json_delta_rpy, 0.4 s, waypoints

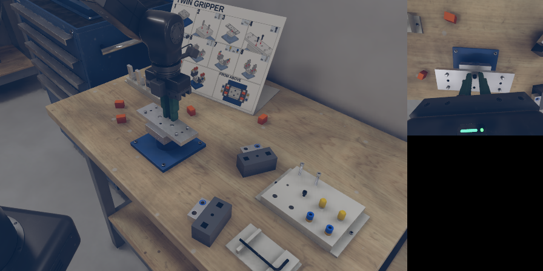R 502 -235 901, 0 0 -100, -48 -88 0, 16. Base. Camera -166 -437 1386, 77 13 -63, 16 -99 -1

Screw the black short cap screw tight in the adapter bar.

{"arm": {"position": {"x": -0.1, "y": 0.3, "z": -0.1}, "rotation": {"roll": 0.2, "pitch": 0.0, "yaw": 51.9}}}
